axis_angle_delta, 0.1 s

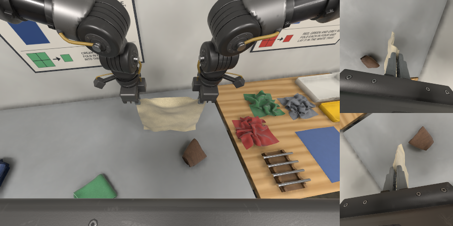R 483 -118 1148, 17 1 -99, -99 0 -17, 4. L 482 120 1146, 16 0 -99, 99 1 16, 4. Base. Head 0 54. Camera 133 -2 1558, 58 0 -82, 0 -100 0

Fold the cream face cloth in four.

right position: -0.7 0.2 0.3; rotation: -0.41 -0.88 0.25 0.4; gripper: 0.0
left position: -0.7 0.2 0.3; rotation: -0.27 -0.93 0.26 0.5; gripper: 0.0
base: -3.9 0.0 1.4
head: 0.1 0.0
